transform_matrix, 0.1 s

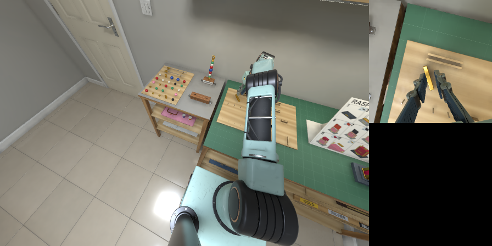R 758 50 61, 13 8 -99, 50 -86 -1, 22. Base. Camera -18 162 720, 48 21 -85, 40 -91 0
matrix: 0.854 0.503 0.130 0.758 0.497 -0.864 0.082 0.050 0.153 -0.006 -0.988 0.061; gripper: 0.022
base: 0.000 0.000 0.000

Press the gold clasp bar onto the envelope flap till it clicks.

matrix: 0.853 0.503 0.137 0.759 0.496 -0.864 0.084 0.050 0.161 -0.004 -0.987 0.061
